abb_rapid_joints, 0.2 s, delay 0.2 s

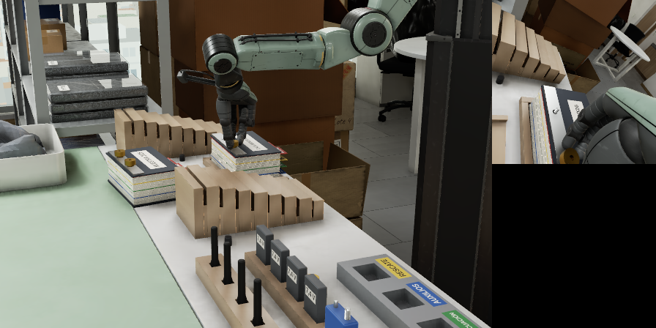R joints 48 32 58 -33 -109 116, 353 -477 109, 0 0 -100, -99 -17 0, 18, tips 19 37 149, 31 75 150, 8 74 150, -14 52 67. Torso joints 785. Base. Camera 1785 358 583, -83 -46 -31, -48 87 -1
MoveAbsJ [48.2,31.8,58.5,-32.7,-109.1,116.2], vmax, fine, tool0;
g_MoveTo 18.5;
Set_thumb [19.4,36.6,148.6];
Set_index [30.9,74.6,150.5];
Set_middle [7.7,73.6,150.1];
Set_ring [-14.2,52.2,67.3];
Set_torso [785.2];
Set_base [0.0,0.0,0.0];

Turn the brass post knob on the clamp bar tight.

MoveAbsJ [47.4,26.9,66.8,-35.8,-105.2,104.4], vmax, fine, tool0;
g_MoveTo 23.6;
Set_thumb [19.5,32.8,148.5];
Set_index [31.0,78.8,150.5];
Set_middle [7.7,78.3,149.7];
Set_ring [-14.3,52.2,67.3];
Set_base [0.2,0.0,0.0];
